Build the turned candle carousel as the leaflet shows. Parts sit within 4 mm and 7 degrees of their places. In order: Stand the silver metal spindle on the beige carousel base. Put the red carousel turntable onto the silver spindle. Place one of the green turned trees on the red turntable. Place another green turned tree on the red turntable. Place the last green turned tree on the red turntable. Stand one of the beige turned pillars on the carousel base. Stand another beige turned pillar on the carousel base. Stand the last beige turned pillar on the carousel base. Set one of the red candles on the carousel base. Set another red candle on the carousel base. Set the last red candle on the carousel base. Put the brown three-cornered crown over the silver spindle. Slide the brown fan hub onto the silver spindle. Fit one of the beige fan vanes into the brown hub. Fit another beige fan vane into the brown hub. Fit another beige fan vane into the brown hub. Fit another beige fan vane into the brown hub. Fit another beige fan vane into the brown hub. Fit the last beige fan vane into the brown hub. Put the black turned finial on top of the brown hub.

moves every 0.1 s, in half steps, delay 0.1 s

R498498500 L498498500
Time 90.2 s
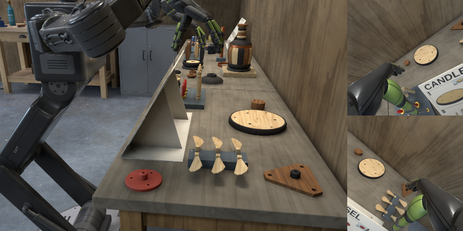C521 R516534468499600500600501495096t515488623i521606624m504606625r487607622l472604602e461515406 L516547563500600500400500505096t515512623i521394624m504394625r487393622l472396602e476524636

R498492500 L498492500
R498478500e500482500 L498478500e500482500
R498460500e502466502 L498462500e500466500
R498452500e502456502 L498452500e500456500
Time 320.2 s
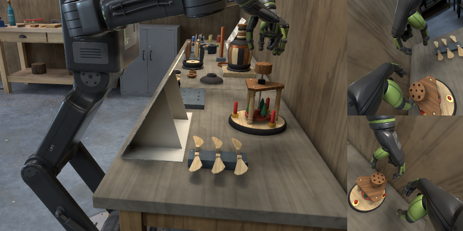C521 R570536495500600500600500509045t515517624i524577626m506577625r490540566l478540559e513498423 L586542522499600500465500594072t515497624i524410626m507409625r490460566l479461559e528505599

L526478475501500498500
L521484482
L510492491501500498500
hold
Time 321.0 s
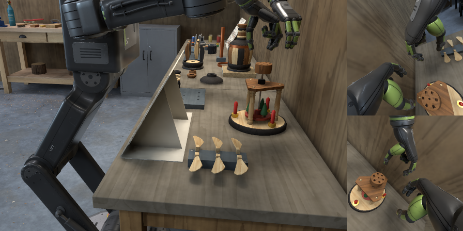C521 R570536495500600500600500509045t515517624i524577626m506577625r490540566l478540559e513498422 L593536517500600501465500594072t515497624i524410626m507409625r490460566l479461559e531502589

L496496494 B495492474
B494489463
B492486453
L497498497 B490483445
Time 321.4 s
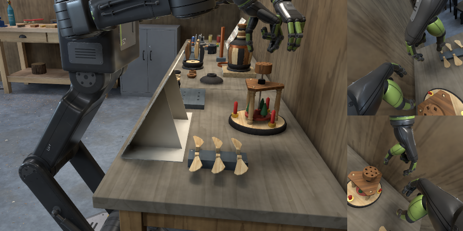C521 R566536482500600500600500502045t515517624i524577626m506577625r490540566l478540559e504498414 L591536503500600500472500596072t515497624i524410626m507409625r490460566l479461559e535502579

B488481438
B487480432
B486478426
B486477422
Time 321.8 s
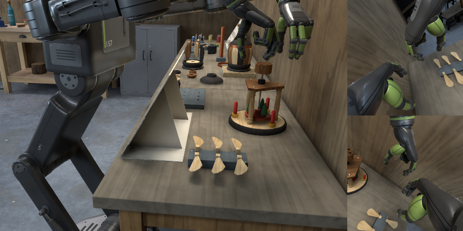C521 R552536453500600500599500484045t515517624i524577626m506577625r490540566l478540559e479498397 L580536468500600500490500600072t515497624i524410626m507409625r490460566l479461559e539502554

B485477422
B485477421
B486477423
B486478426
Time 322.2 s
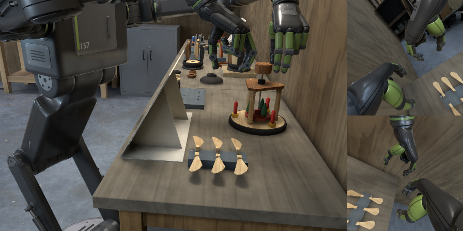C521 R527536419500600500592500461045t515517624i524577626m506577625r490540566l478540559e443498382 L558536427500600501514499599072t515497624i524410626m507409625r490460566l479461559e539502520

B487479431
B488482438
B490484445
B491486452
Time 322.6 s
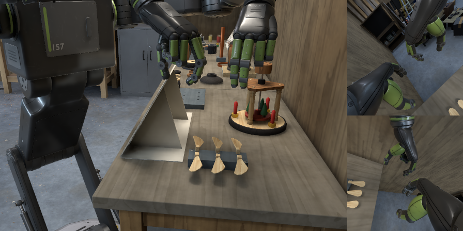C521 R498536394500600501582500442045t515517624i524577626m506577625r490540566l478540559e409498376 L530536396501600501534499594072t515497624i524410626m507409625r490460566l479461559e531502491

B493489463
B495492473
B498495483
hold
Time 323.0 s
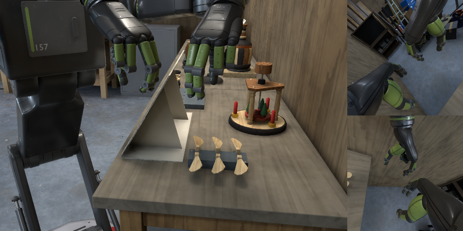C521 R480536384501600500574500433045t515517624i524577626m506577625r490540566l478540559e389498377 L512536381501600500546499589072t515497624i524410626m507409625r490460566l479461559e524502476

hold
hold
hold
hold
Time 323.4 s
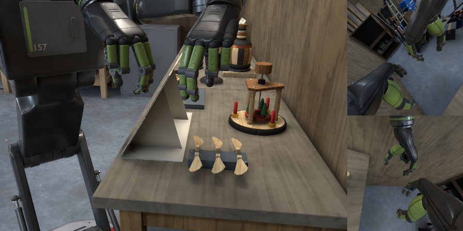C521 R479536383500600500573500432045t515517624i524577626m506577625r490540566l478540559e387498377 L511537380500600500547499589072t515497624i524410626m507409625r490460566l479461559e524502474

hold
hold
hold
hold
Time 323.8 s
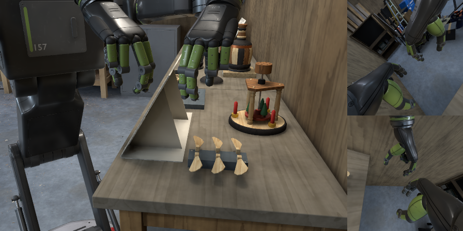C521 R479536383500600500573500432045t515517624i524577626m506577625r490540566l478540559e388498377 L510536380501600500547500589072t515497624i524410626m507409625r490460566l479461559e524502474

hold
hold
Lt501502500i499497500m499507499
Lt501507500i496492500m498523490
Lt501512500i494488499m499542469
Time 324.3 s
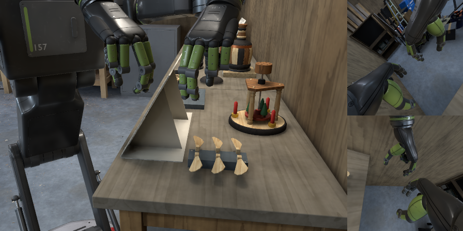C521 R479536383500600500573500432045t515517624i524577626m506577625r490540566l478540559e388498377 L510536380501600500547500589072t515498624i523408626m506413625r490460566l479461559e524502474

Lt500513499i494488498m500538454
Li495493498m502522462
hold
Lm500501494
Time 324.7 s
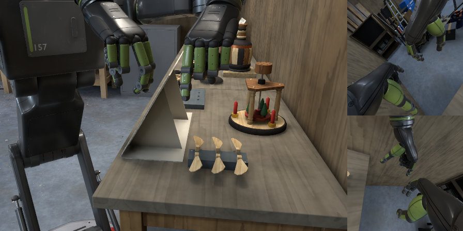C521 R479536383500600500573500432045t515517624i524577626m506577625r490540566l478540559e388498377 L510536380501600500547500589071t515512623i516395624m506456578r490460566l479461559e524502474

Lm500500498
hold
Lt500495501i500504501m500500499
L504500511500496500500t500484501i500518502
L512504526499490498500i500518502
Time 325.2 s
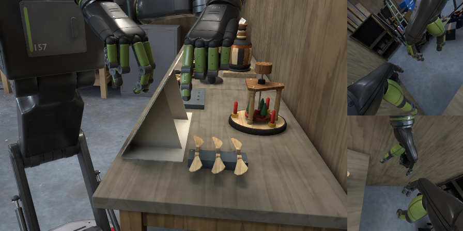C521 R479536383500600500573500432045t515517624i524577626m506577625r490540566l478540559e388498377 L511536380500600500546500589067t515509624i515397624m506456575r490460566l479461559e524502474

L523508542499480498500t500488500i500514500
L530512554499474498500t500488500i500511500
L533516560498468496500t500486500i500512500
L532518558498466496500t500486500i500512500
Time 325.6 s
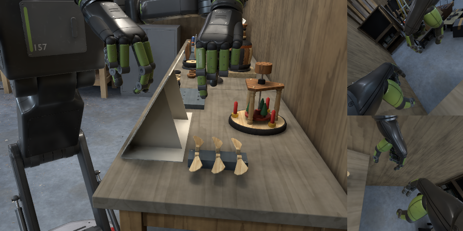C521 R479536383500600500573500432045t515517624i524577626m506577625r490540566l478540559e387498377 L516539390502600500531500595039t515491624i515417625m506457574r490460566l479461559e529503485

L530518554501466497500t500489500i500512500
L527520549501466497500t500491500i500505500e512496555
L525520546500464496500t500493500i500505500
L525520546500464496500t500498500i500504500
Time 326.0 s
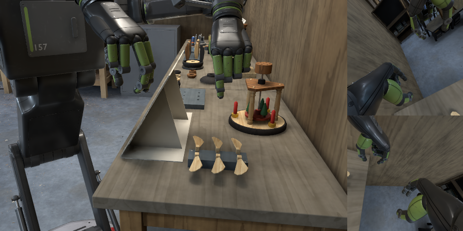C521 R479536383500600500573500432045t515517624i524577626m506577625r490540566l478540559e388498377 L523544401504600500505500600019t515477624i515429626m506457574r490460566l479461559e533503499

L524520544501466497500t500501500i500501500
L523522542503466496500t500496499i500506499m500500499r500500499
L522522540503466496500t500499500i500501500m500499500r500500501
L521524539503464496500t500495499i500505499m500500499r500500499
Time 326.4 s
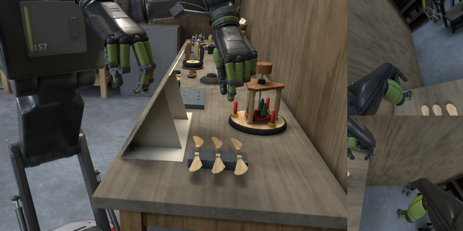C521 R479536383500600500573500432045t515517624i524577626m506577625r490540566l478540559e388498377 L529549411507600502479500598014t515475624i516433625m506457574r490460565l479461559e534504509

L521526539503464496500t500501500i500499500
L520526537502464495500t500500501m500500501r499500500
L519526535501466497500t500501501i499498501m500500501r500500501
L517528536503466496500e501500513
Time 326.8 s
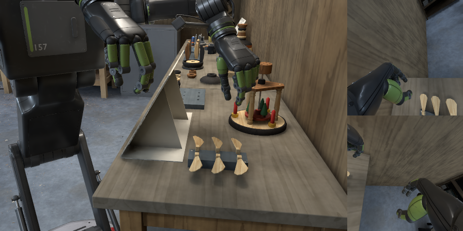C521 R479536383500600500573500432045t515517624i524577626m506577625r490540566l478540559e388498377 L535555419509600504454500589014t515474624i516434625m506456574r490460565l479461559e534505514

L519530535503466496500
L518532533503464496500
L517536532504464498500
L516536530503466496500
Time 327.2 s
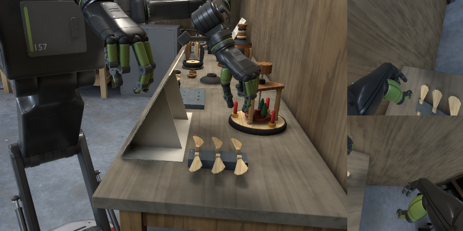C521 R479536383500600500573500432045t515517624i524577626m506577625r490540566l478540559e388498377 L539562427509599508432500573014t515474625i515433626m506457574r490460566l479461559e534507517

L516540530503466496500
L515542531504466498500
L513546527504466498500
L513550525505464497500
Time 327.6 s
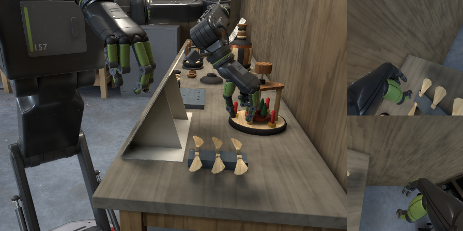C521 R479536383500600500573500432045t515517624i524577626m506577625r490540566l478540559e387498377 L543572433507599512415500553014t515474625i515433626m506457574r490460566l479461559e535510516

L512554523505464497500
L512560521504466498500e499518469
L509562516504468498500
L506560511504470498500
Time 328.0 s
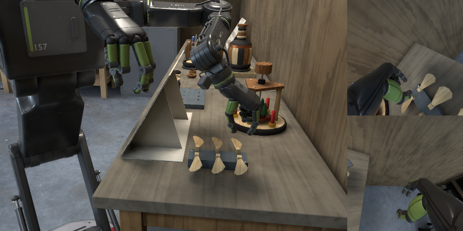C521 R479536383500600500573500432045t515517624i524577626m506577625r490540566l478540559e387498377 L546585438505598517404500529014t515474625i515433626m506457574r490460566l479461559e535514511

L501552506502476499500
L499538503502484499500
L496522502502492499500
hold
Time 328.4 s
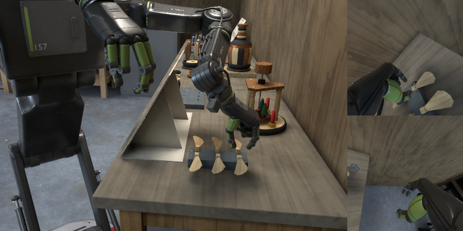C521 R479536383500600500573500432045t515517624i524577626m506577625r490540566l478540559e388498377 L547596439502598519401500514014t515474625i515433626m506457574r490460566l479461559e534519505

hold
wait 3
L499496498
hold
hold
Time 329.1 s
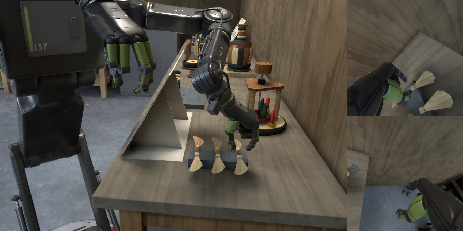C521 R479536383500600500573500432045t515517624i524577626m506577625r490540566l478540559e387498377 L547596439502598519401500513014t515474625i515433626m506457574r490460566l479461559e534520505

hold
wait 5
L495512503
L493526504499500498500
L495528503
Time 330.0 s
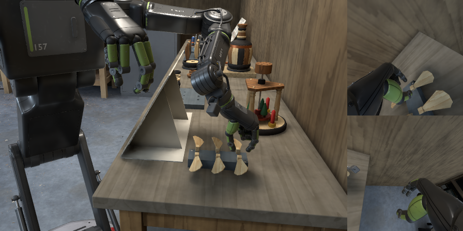C521 R479536383500600500573500432045t515517624i524577626m506577625r490540566l478540559e388498377 L547598439502598519401500513014t515474625i515433626m506457574r490460566l479461559e534521504

L496522500
L496518500
L498512501
L498504501
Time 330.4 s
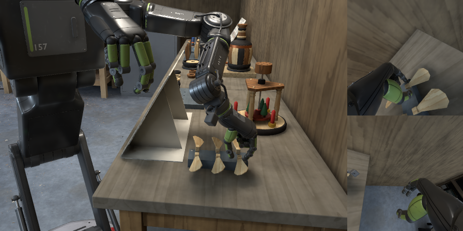C521 R479536383500600500573500432045t515517624i524577626m506577625r490540566l478540559e388498377 L546603439503598519401500513014t515474625i515433626m506457574r490460566l479461559e533524503

hold
hold
Lt500493500i501507500
hold
Li501508500
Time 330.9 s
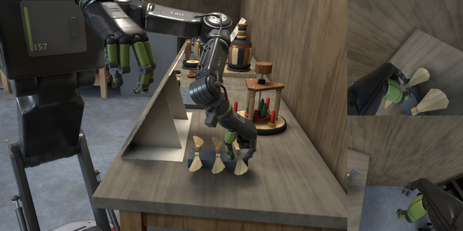C521 R479536383500600500573500432045t515517624i524577626m506577625r490540566l478540559e388498377 L546604439503598519401500513009t515471625i515436626m506457574r490460566l479461559e533524503

Lt500494500i501507500
Lt500495500i501507500
Lt500494499i500502499
Lt500496499i500507498
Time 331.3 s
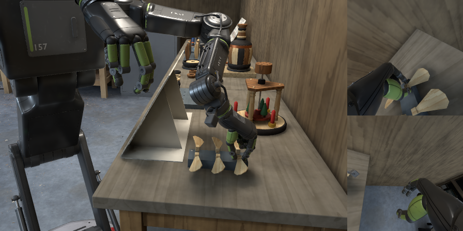C521 R479536383500600500573500432045t515517624i524577626m506577625r490540566l478540559e388498377 L546604439503598519401501513001t515465625i516441627m506457574r490460566l479461559e533524503

Lt500494498i501510497m500500497r500500497l500500498
L498494501
L496486502m500500497r500500497l500500497
L496478500i501508497m500500497r500500497
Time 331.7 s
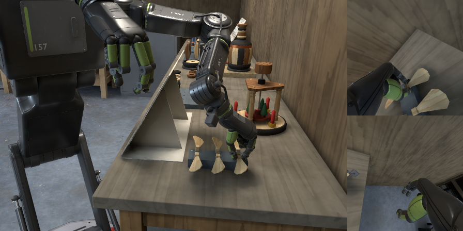C521 R479536383500600500573500432045t515517624i524577626m506577625r490540566l478540559e388498377 L547603439503598519401500513001t515465625i516443626m506456572r490460564l479461557e533524503

L496470500m500500497l501499498e503480501
L498466501e503482505
L498466501m500500497r500499498l500499498e502486504
L498474501
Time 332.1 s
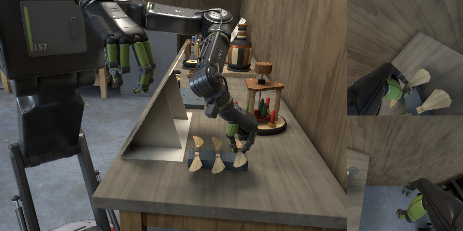C521 R479536383500600500573500432045t515517624i524577626m506577625r490540566l478540559e387498377 L546597440503598519401501513001t515466625i516443626m506456569r490460561l479460555e534521504

L497486499
hold
hold
L497478504
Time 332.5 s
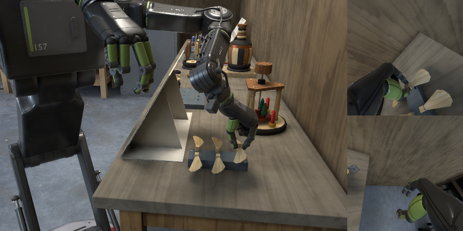C521 R479536383500600500573500432045t515517624i524577626m506577625r490540566l478540559e388498377 L546595439503598519401500513001t515466625i516443626m506456567r491459560l479459554e534519505

L498458505500498500500
L504438511498494501500
L510422522500490500500
L516414537501488502500
